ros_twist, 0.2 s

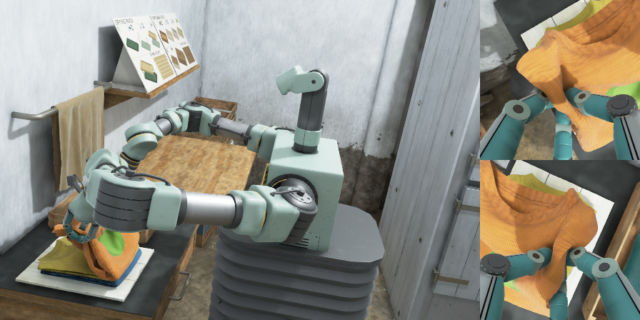R 568 -3 969, 40 17 -90, -5 -98 -21, 5, tips 0 -16 144, 8 1 147, -7 2 146. L 563 153 967, 39 -16 -91, -2 -99 17, 4, tips 0 15 145, 5 -2 147, -9 0 147. Base. Camera 78 1097 1593, 9 -93 -35, -98 -14 11

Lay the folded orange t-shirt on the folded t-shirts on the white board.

right_twist: {linear: {x: 0.021, y: -0.002, z: -0.023}, angular: {x: -0.04, y: 0.03, z: 0.01}}
right_gripper: {position: 0.026}
right_thumb: {thumb_x: 0.000, thumb_y: 0.000, thumb_z: 0.000}
right_index: {index_x: 0.000, index_y: 0.000, index_z: 0.000}
right_middle: {middle_x: 0.000, middle_y: 0.000, middle_z: 0.000}
left_twist: {linear: {x: 0.017, y: 0.003, z: -0.022}, angular: {x: 0.00, y: 0.00, z: 0.00}}
left_gripper: {position: 0.031}
left_thumb: {thumb_x: 0.000, thumb_y: 0.000, thumb_z: 0.000}
left_index: {index_x: 0.000, index_y: 0.000, index_z: 0.000}
left_middle: {middle_x: 0.000, middle_y: 0.000, middle_z: 0.000}
cmd_vel: {linear: {x: 0.000, y: 0.000}, angular: {z: 0.00}}
